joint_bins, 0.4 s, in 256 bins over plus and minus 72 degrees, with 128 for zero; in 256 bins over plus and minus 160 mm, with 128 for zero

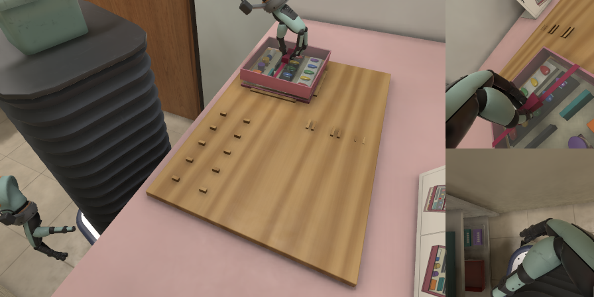R joints -27 13 -19 64 -142 1 -79, 135 -235 552, 67 57 -47, -5 -60 -80, 81, tips 13 -10 103, 18 89 104, 3 90 105. L joints -20 54 4 125 48 -74 61, 328 423 882, 0 2 -100, -96 -26 -1, 8, tips 12 -29 104, 18 -49 105, 4 -50 105. Torso joints 315. Base. Camera 661 -176 1255, -47 48 -74, 74 68 -2

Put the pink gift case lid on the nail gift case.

128 128 128 128 128 128 128 255 128 128 128 128 128 128 128 128 128 128 126 128 128 125 127 130 0 128 128 128 128 128 128 128 128 128 128 128 128 128
